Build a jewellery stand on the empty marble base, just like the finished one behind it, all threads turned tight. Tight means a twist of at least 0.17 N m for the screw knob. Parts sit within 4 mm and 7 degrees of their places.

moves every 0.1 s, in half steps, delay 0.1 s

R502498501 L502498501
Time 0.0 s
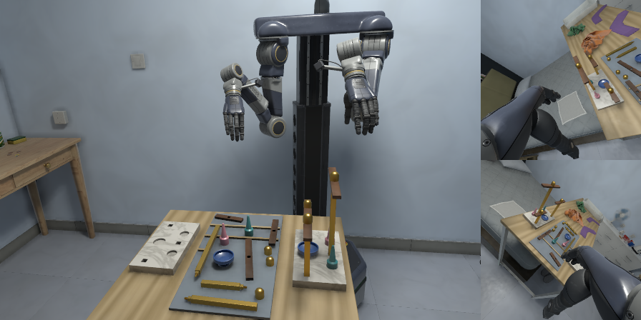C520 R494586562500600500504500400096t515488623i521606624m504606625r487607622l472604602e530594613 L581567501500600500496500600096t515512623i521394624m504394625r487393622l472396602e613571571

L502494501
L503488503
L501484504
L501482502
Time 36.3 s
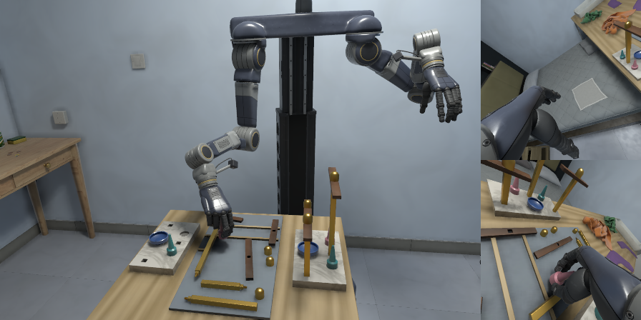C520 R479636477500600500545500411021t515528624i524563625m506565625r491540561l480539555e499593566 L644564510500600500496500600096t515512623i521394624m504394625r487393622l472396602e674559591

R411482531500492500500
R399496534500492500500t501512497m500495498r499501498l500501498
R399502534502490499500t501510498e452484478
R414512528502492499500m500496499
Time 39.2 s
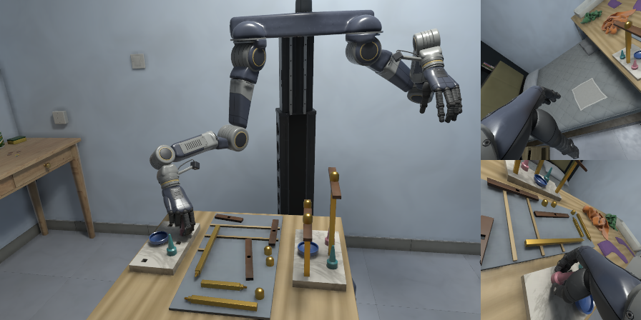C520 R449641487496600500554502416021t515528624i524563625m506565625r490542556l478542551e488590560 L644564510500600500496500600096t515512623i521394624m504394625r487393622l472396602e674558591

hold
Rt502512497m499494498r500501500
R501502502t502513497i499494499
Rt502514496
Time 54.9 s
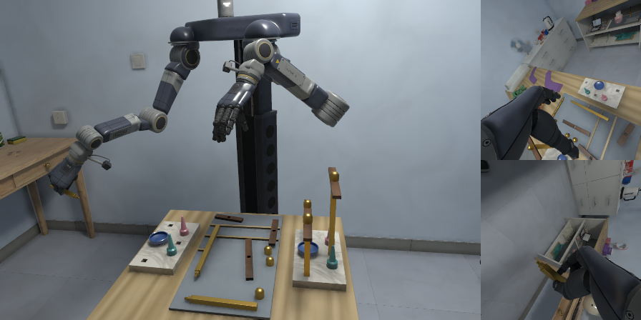C520 R332625537448569550465535413003t515534624i516559626m506544565r490542558l478541552e405578601 L490564487500600500567500574096t515512623i521394624m504394625r487393622l472396602e569559523

R523498494523474508500
R523498494523474508500
R523496492523474508500
R523496492525474508500
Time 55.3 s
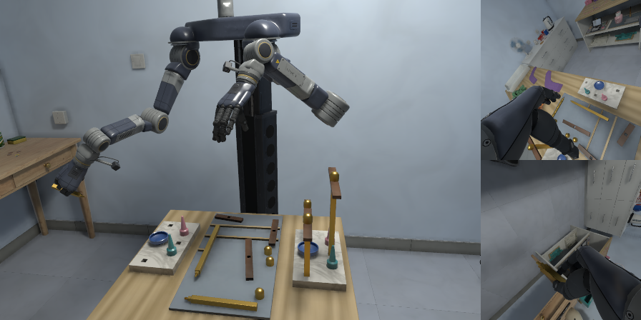C520 R337625535434557549480550415002t515534624i516559626m506544565r490542558l478541553e407579602 L490564487500600500567500574096t515512623i521394624m504394625r487393622l472396602e569559523

R523496492525474508500
R521496492523474508500
R523496492523474508500
R523494494525474508500
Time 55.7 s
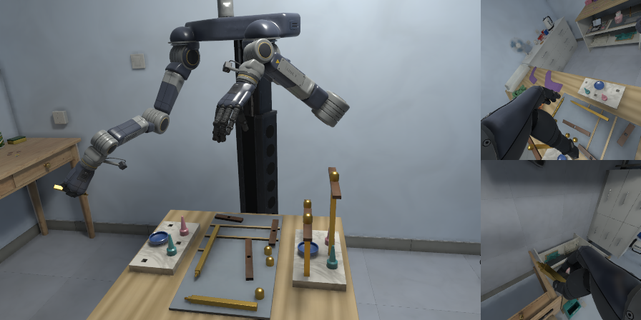C520 R341624533421543543493564424002t515534624i516559626m506544565r490542558l478541553e408579601 L490564487500600500567500574096t515512623i521394624m504394625r487393622l472396602e569559523

R523494492525474508500
R524494489523474508500t502507498m500500501
R524494489524474510500
R522492490524474510500
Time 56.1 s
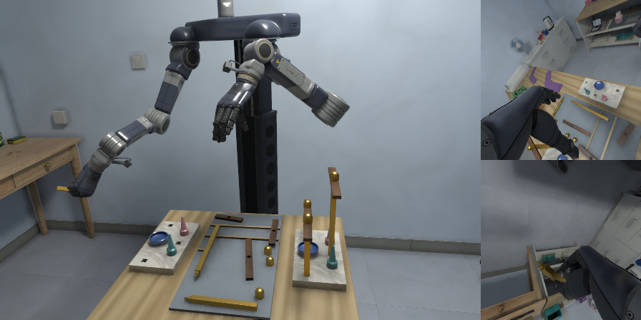C520 R345622530412532534502576435002t515534624i516559626m506544565r490542558l478541553e409580601 L490564487500600500567500574096t515512623i521394624m504394625r487393622l472396602e569559523

R524492489524476510500
R525492491524476510500
R526492489525474510500
R526492489525474510500
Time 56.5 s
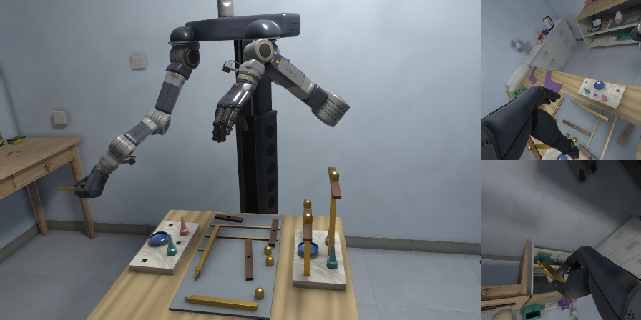C520 R350620526404520521507587452002t516534624i516559626m506544566r490542558l478541553e410580601 L490564487500600500567500574096t515512623i521394624m504394625r487393622l472396602e569559523

R526492489524476510500
R526492489524476510500
R528492488524474512500
R528492488524476512500
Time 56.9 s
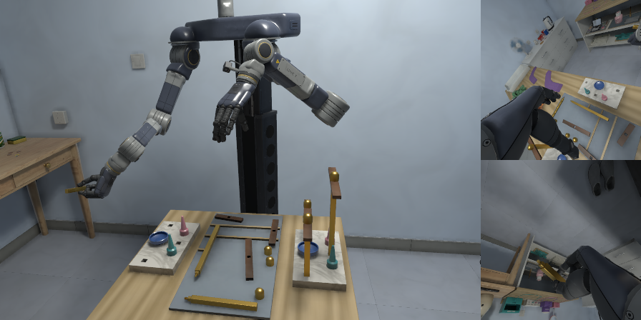C520 R356618522401509504508595471002t516534624i516559626m506544566r490542558l478541553e410580600 L490564487500600500567500574096t515512623i521394624m504394625r487393622l472396602e569559523

R528492488524476512500
R526492489522478511500
R517494495514486506500
hold
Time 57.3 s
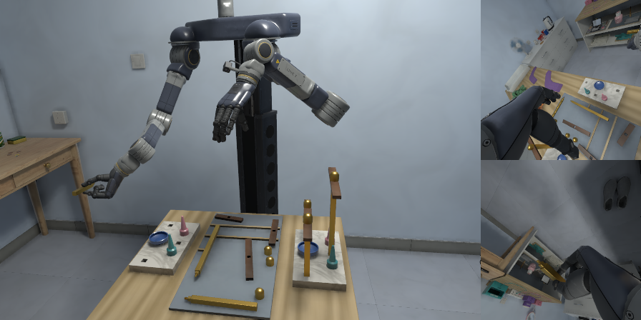C520 R362617519401501487503599490002t516534624i516559626m506544566r490542558l478541553e411581600 L490564487500600500567500574096t515512623i521394624m504394625r487393622l472396602e569559523

hold
R499500502
R502498501500498500500
R513494496510490506500
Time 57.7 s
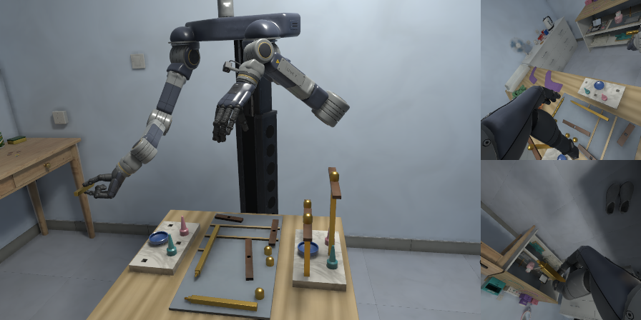C520 R363616518401501485502600493002t516534624i516559626m506544566r490542558l478541553e412581600 L490564487500600500567500574096t515512623i521394624m504394625r487393622l472396602e569558523

R526492491520482511500
R532492487524476512500
R532492487525476514500
R534492487525476514500
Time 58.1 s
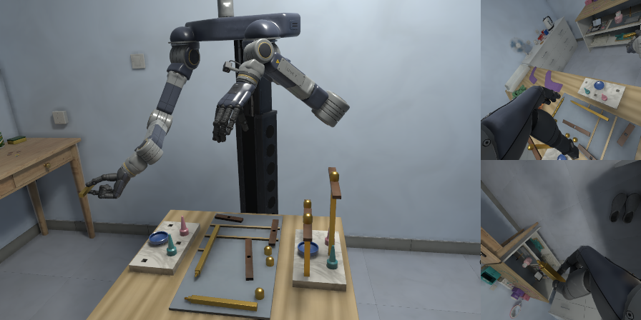C520 R369615515405497470494600507002t516534624i516559626m506544566r490542558l478541553e412581599 L490564487500600500567500574096t515512623i521394624m504394625r487393622l472396602e569559523

R534492488523476514500
R535492490523478514500
R537492490525478516500
R538490487525476516500
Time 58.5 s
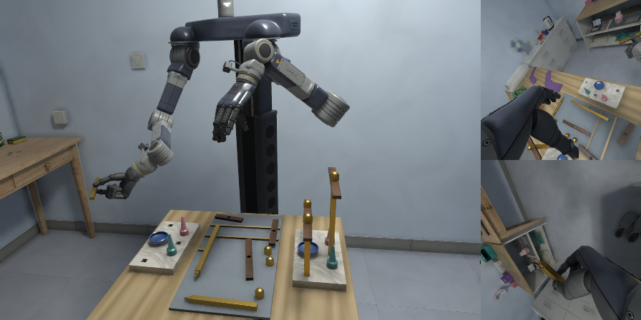C520 R377613511412494452481595524002t516534624i516559626m506544566r490542558l478541553e413581599 L490564487500600500567500574096t515512623i521394624m504394625r487393622l472396602e569558523

R539492489523478516500
R539494489523478516500
R539494491523478516500
R539492491523478516500
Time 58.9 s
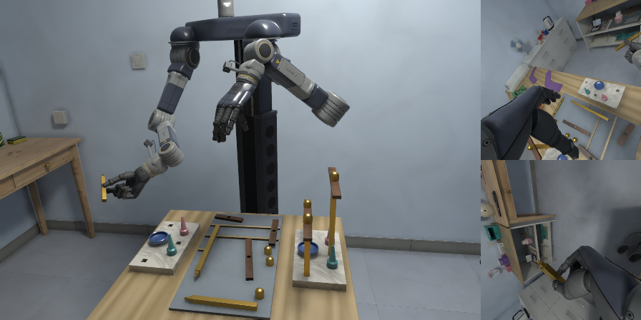C520 R386612507423494436464586536002t516534624i516559626m506544566r490542558l478541553e414581598 L490564487500600500567500574096t515512623i521394624m504394625r487393622l472396602e569558523

R540492493524478518500i501491497
R542494493524478518500t500509498i501490497m500500499
R542494495522480519500t501510497i502489496m500501498r500500499l501500499
R544494494522480519500t501512496i502488496r500500498
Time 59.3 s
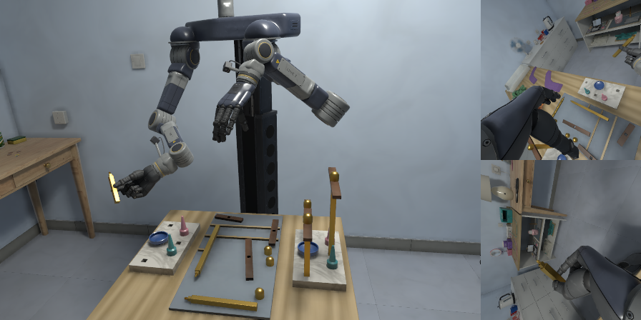C520 R394611504434497425448574543002t516534624i516558626m507544566r490542558l478541553e415581597 L490564487500600500567500574096t515512623i521394624m504394625r487393622l472396602e569558523

R544494494522478519500t501510497i501489497m500501498r500501498l500501498
R545494496522480519500t501509497i501491497
R545496498522480521500t501507499i501492498m500499500l501500500
R545498498523480523500t501508498i501491497m500499501r500499501l501499501
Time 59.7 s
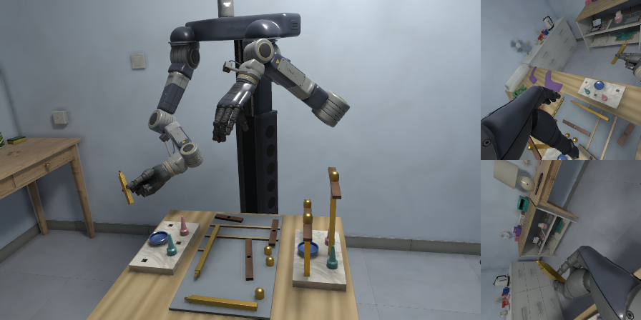C520 R406610502449504414429555544003t515534624i516558626m507545563r490543556l478542551e416580596 L490564487500600500567500574096t515512623i521394624m504394625r487393622l472396602e569558523

R546502500522480521500t502510497i502490497
R546508500520480521500t502511496i502488496m500500499r500500499
R546514502521480523500t502512496i502487496r500501499l500501499
R547522504521482523500t502513496i502486495
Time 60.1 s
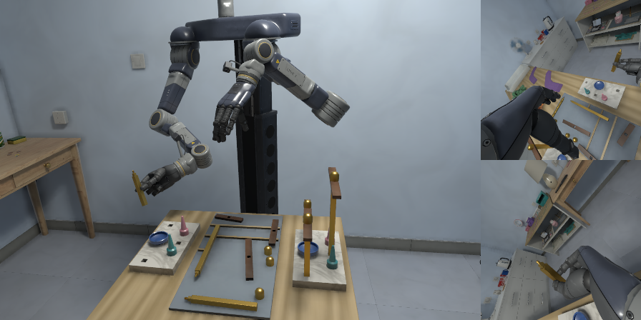C520 R417612501462511408415534540002t515534624i516558626m507544564r490542557l479541552e418580594 L490564487500600500567500574096t515512623i521394624m504394625r487393622l472396602e569558523

R549528503519482524500t501509498i501490497m500501499
R549530505519480524500t501507498i501493497m500500501l500500501
R548530508521482523500i501493498r500499501l500499501
R544534509519484522500m500499502l501499502
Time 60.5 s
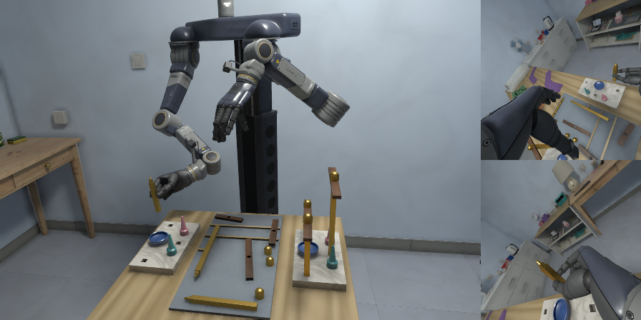C520 R427618501471519406406514532003t515534625i516558626m507545563r490543556l478542551e421580592 L490564487500600500567500574096t515512623i521394624m504394625r487393622l472396602e569558523

R537538506514486519500r500499502
R520536505507492510500
R505530505503498503500
R501518502m500500501
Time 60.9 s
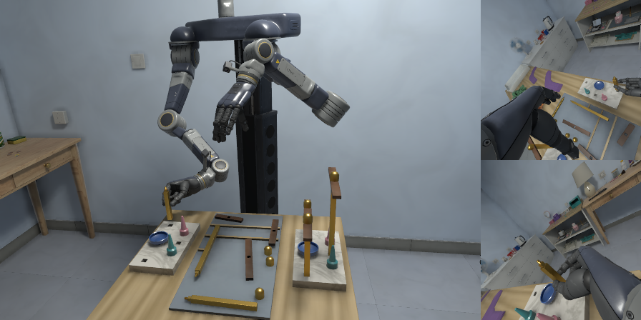C520 R435627502477526406403498523002t515534624i516559626m507544565r490542559l479541553e428580590 L490564487500600500567500574096t515512623i521394624m504394625r487393622l472396602e569558523

hold
R499498502
hold
hold
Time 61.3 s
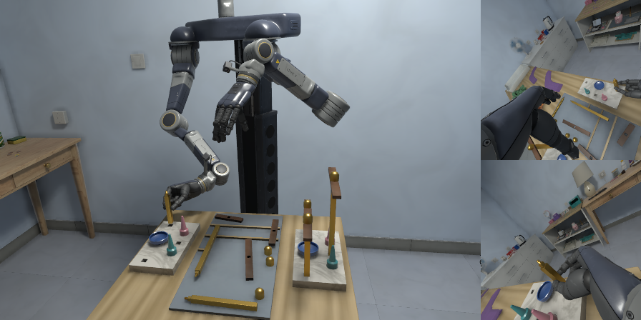C520 R435629502477526406403498523002t515534624i516559626m507544566r490542559l479541553e429580590 L490564487500600500567500574096t515512623i521394624m504394625r487393622l472396602e569558523

hold
R501500502
R499502502498500501500
R499506502496502501500
R499510504496502501500
